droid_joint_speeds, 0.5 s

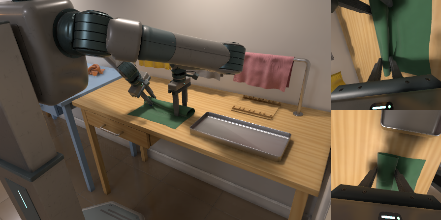R joints 66 47 -91 107 68 -77 -19, 535 -254 817, -1 0 -100, -99 13 1, 62. L joints 76 6 -114 109 -145 82 21, 545 -76 843, 54 -7 -84, -83 10 -54, 27. Torso joints 779. Base. Camera -428 -751 1419, 75 46 -48, 48 -87 -8

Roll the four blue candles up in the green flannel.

[0.00, 0.00, 0.00, 0.00, 0.00, 0.00, 0.00, 0.53, 0.00, 0.00, 0.00, -0.01, 0.01, -0.01, -0.01, 0.80, 0.000, 0.000, 0.000, 0.000]
